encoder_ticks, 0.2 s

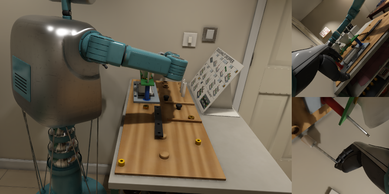R joints 81 38 -84 83 -3 8 -7, 687 -83 193, 96 26 -11, -26 97 0, 3, tips 15 37 124, 21 56 125, 4 56 125. L joints 19 22 -4 139 64 -84 -17, 388 103 142, 20 -37 -91, -44 79 -42, 54, tips 15 -12 125, 21 -81 126, 4 -82 125. Torso joints 299. Base. Camera -442 -932 532, 68 61 -41, 69 -72 7
2965,2485,1092,2988,2017,2141,1968,3,15,37,124,21,56,125,4,56,125,2260,2299,1997,3629,2773,1089,1856,54,15,-12,125,21,-81,126,4,-82,125,299,0,0,2048

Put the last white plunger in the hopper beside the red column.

3081,2504,1017,3023,2040,2120,2035,1,16,49,121,20,49,123,4,52,123,2260,2299,1997,3630,2773,1089,1856,54,16,-12,125,21,-81,126,4,-82,125,299,0,0,2048
